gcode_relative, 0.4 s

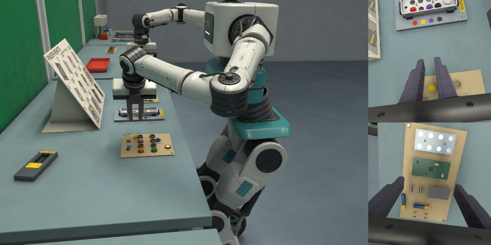R 400 -279 880, 1 0 -100, 100 6 1, 98. L 407 170 866, 4 -54 -84, -100 -7 -1, 20. Base. Camera 334 1197 1252, -8 -93 -37, -100 8 2

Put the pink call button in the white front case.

T2 G91 G1 X-14.5 Y62.9 Z-14.7
